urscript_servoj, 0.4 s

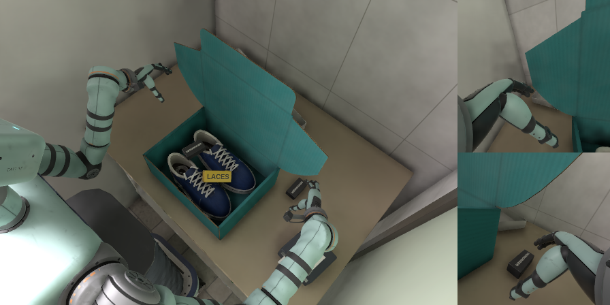R joints 23 38 0 77 91 -60 4, 564 -332 65, 14 50 -85, 97 10 22, 81, tips 12 -11 103, 18 89 104, 3 90 105. L joints 29 -2 3 129 34 -117 84, 507 174 250, 41 -42 -81, -83 -53 -15, 81, tips 13 11 103, 18 -89 104, 4 -90 105. Torso joints 283. Base. Camera 138 -392 990, 37 31 -87, 65 -76 1
servoj([0.3930, 0.6625, -0.0055, 1.3392, 1.5827, -1.0461, 0.0703]) # right
rq_move(0) # right
set_thumb([0.012, -0.011, 0.103]) # right
set_index([0.018, 0.089, 0.104]) # right
set_middle([0.003, 0.090, 0.105]) # right
servoj([0.5002, -0.0307, 0.0576, 2.2532, 0.6005, -2.0416, 1.4596]) # left
rq_move(0) # left
set_thumb([0.013, 0.011, 0.103]) # left
set_index([0.018, -0.089, 0.104]) # left
set_middle([0.004, -0.090, 0.105]) # left
set_torso([0.283])
set_base([0.000, 0.000, 0.0000])

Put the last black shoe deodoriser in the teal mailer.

servoj([0.5770, 0.6422, -0.0799, 1.0756, 1.5674, -1.1062, 0.2512]) # right
set_middle([0.003, 0.089, 0.105]) # right
servoj([0.4997, -0.0317, 0.0578, 2.2555, 0.6016, -2.0436, 1.4597]) # left
set_index([0.018, -0.090, 0.104]) # left
